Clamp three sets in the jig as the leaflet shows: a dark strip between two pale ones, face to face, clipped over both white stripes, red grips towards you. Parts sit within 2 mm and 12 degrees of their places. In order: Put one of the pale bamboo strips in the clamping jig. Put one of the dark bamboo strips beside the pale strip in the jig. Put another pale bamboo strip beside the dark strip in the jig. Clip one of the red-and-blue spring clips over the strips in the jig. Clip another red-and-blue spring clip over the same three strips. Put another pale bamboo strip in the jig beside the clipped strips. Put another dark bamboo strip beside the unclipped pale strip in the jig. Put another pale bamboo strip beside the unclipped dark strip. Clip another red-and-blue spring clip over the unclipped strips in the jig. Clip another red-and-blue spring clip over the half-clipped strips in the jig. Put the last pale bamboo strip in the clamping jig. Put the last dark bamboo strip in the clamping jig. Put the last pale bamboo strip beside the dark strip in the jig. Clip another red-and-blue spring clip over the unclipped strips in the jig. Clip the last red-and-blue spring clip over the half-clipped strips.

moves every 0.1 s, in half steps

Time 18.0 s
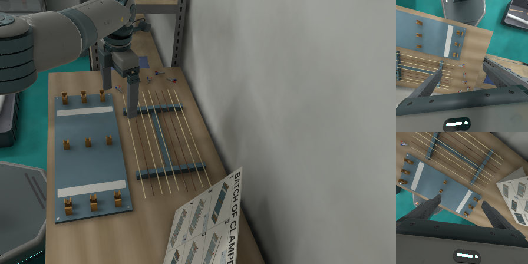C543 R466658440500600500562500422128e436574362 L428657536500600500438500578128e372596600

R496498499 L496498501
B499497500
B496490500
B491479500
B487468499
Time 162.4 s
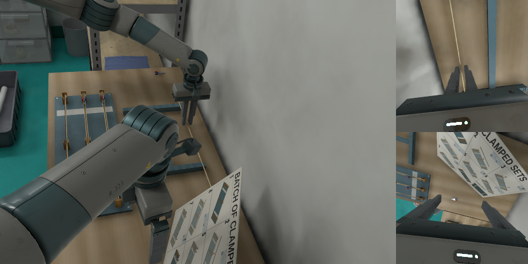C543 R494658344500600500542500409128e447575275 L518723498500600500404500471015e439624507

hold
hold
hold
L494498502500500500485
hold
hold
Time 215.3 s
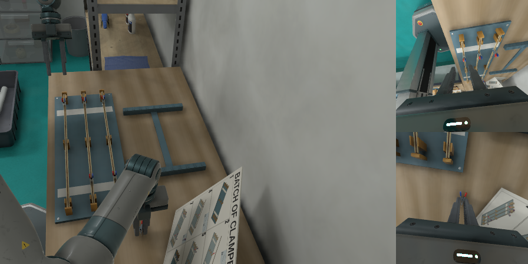C543 R490725381500600500596500528011e460641303 L397694512518576438596500529040e319597580

hold
hold
R497498497
hold
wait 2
R500504500
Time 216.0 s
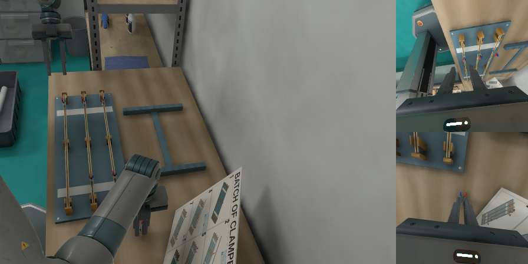C543 R490725381500600500596500528011e460640303 L397694512518576438596500529040e319597580

R500512500
R498518501
R498520499
R498518499
R499516498
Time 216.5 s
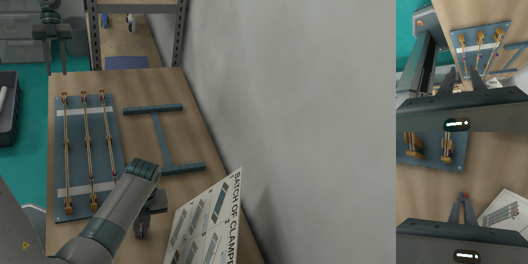C543 R490729381500600500596500528011e459642304 L397694512518576438596500529040e319597580

hold
R499506498
hold
hold
hold
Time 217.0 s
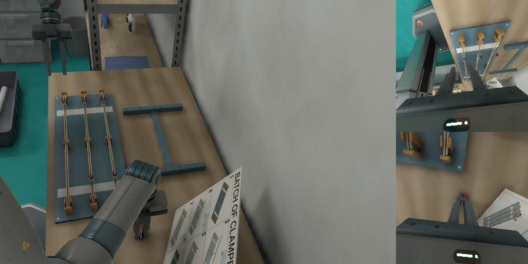C543 R490730381500600500596500528011e459643304 L397694512518576438596500529040e319597580

R498498501500498500518
hold
hold
hold
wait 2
R499480498
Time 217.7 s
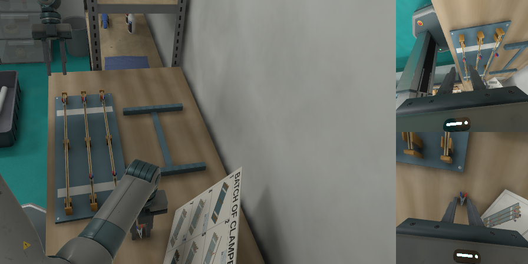C543 R490730381500600500596500529029e459643304 L397694512518576438596500529040e319597580

R499456498
R499422498
R498400499500500500506
R498398499
R498412499
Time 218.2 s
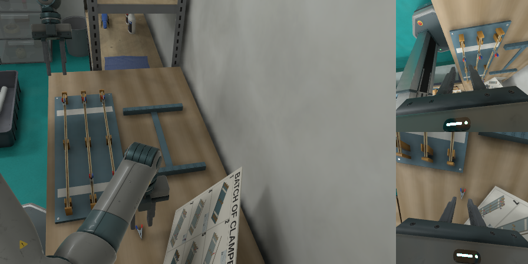C543 R490713381501600500596499529035e461636301 L397694512518576438596500529040e319597580

R498442499
R499466498
hold
R499494498
hold
hold
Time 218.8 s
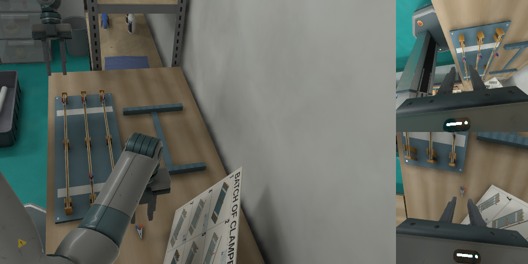C543 R490707381500600500596500529035e463633300 L397694512518576438596500529040e319597580

Re506492500
Re516474500
Re524460498
Re529452499
Re527454499
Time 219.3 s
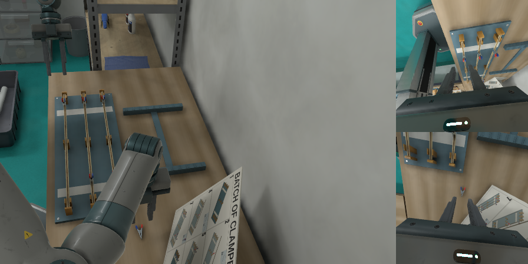C543 R490708381500600500596500529035e466628300 L397694512518576438596500529040e319597580

Re527452501
Re526454503
Re526454505
Re524456506
Re525456508
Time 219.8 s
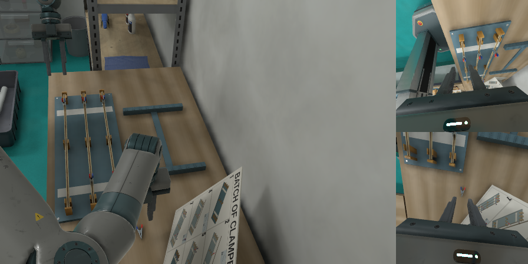C543 R490708381501600500596500529035e471618301 L397694512518576438596500529040e319597580

Re523458508
Re523458510
Re522462511
Re524456512
Re523460515
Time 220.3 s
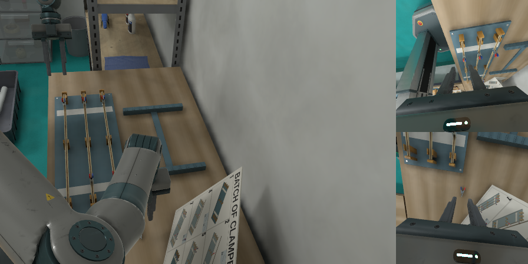C543 R490708381500600500596500529035e476609303 L397694512518576438596500529040e319597580

Re523458515
Re524458519
Re524456520
hold
hold
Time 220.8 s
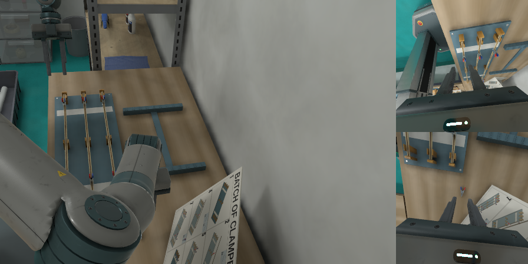C543 R490707381500600500596500529035e480601306 L397694512518576438596500529040e318597580

R498498499
hold
hold
R498502501491500498500
R497508503478500494500
R496514507460500488500
